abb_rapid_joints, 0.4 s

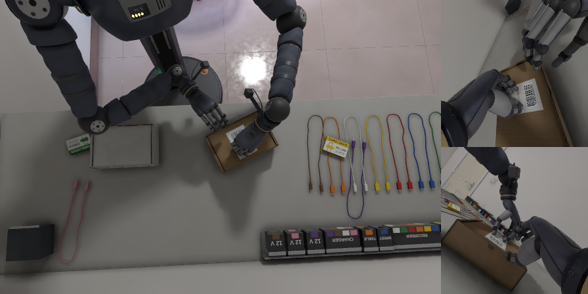R joints 41 16 -106 108 -50 -86 98, 420 80 916, 72 22 -66, 63 20 75, 36, tips 15 21 124, 21 72 125, 4 72 125, -12 72 121, -28 75 109. L joints 36 36 -46 94 -109 66 143, 515 125 889, 0 0 -100, -32 95 0, 31, tips 15 -24 125, 21 -70 125, 4 -70 125, -12 -70 122, -28 -72 109. Torso joints 772. Base. Camera 614 -19 1778, -12 7 -99, 41 91 1
T_ROB_R: MoveAbsJ [41.5,16.0,-106.2,108.2,-50.2,-85.7,97.5], vmax, fine, tool0;
T_ROB_R: g_MoveTo 35.6;
T_ROB_R: Set_thumb [15.1,21.3,124.1];
T_ROB_R: Set_index [21.0,72.1,125.1];
T_ROB_R: Set_middle [4.4,71.7,124.9];
T_ROB_R: Set_ring [-12.5,72.3,121.2];
T_ROB_R: Set_little [-27.7,74.6,109.4];
T_ROB_L: MoveAbsJ [36.4,36.3,-45.8,94.0,-109.0,65.8,143.4], vmax, fine, tool0;
T_ROB_L: g_MoveTo 31.0;
T_ROB_L: Set_thumb [14.6,-23.8,124.6];
T_ROB_L: Set_index [21.2,-69.7,125.4];
T_ROB_L: Set_middle [3.6,-70.0,125.0];
T_ROB_L: Set_ring [-12.5,-70.0,121.9];
T_ROB_L: Set_little [-27.5,-71.7,109.2];
Set_torso [771.5];
Set_base [0.0,0.0,0.0];

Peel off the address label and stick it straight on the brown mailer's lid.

T_ROB_R: MoveAbsJ [47.9,28.1,-106.4,117.3,-42.3,-73.3,97.5], vmax, fine, tool0;
T_ROB_R: g_MoveTo 35.7;
T_ROB_R: Set_thumb [14.9,20.6,124.5];
T_ROB_R: Set_ring [-12.5,72.4,121.1];
T_ROB_R: Set_little [-27.7,74.7,109.4];
T_ROB_L: MoveAbsJ [36.4,36.4,-45.8,94.2,-108.9,66.1,143.6], vmax, fine, tool0;
T_ROB_L: g_MoveTo 34.1;
T_ROB_L: Set_thumb [15.6,-22.3,123.6];
T_ROB_L: Set_index [21.2,-72.2,125.3];
T_ROB_L: Set_middle [4.6,-71.4,124.9];
T_ROB_L: Set_ring [-12.5,-72.0,121.9];
T_ROB_L: Set_little [-27.5,-73.7,109.2];
Set_base [0.1,0.0,0.0];
